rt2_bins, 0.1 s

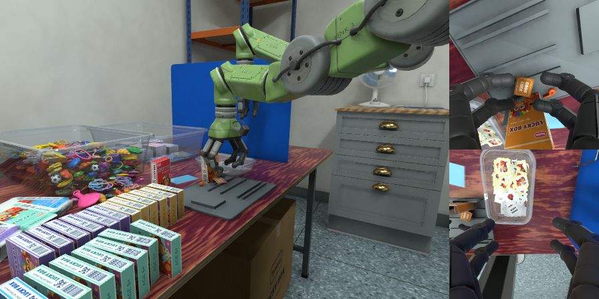R 551 -230 199, 0 1 -100, 1 -100 -1, 78, tips 18 -47 147, 18 47 147, -18 47 147, -18 -47 146. L 498 -23 55, 1 -1 -100, 37 93 0, 31, tips 19 27 134, 18 -20 128, -18 -20 128, -18 19 128. Base. Camera 98 622 269, 52 -83 -20, -85 -53 1

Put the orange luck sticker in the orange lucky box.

0 128 128 128 128 128 128 97 128 128 128 128 128 128 128 128 128 128 128 128 128 128 126 127 129 128 180 128 126 128 128 128 128 128 128 128 128 128 128 128 128 128
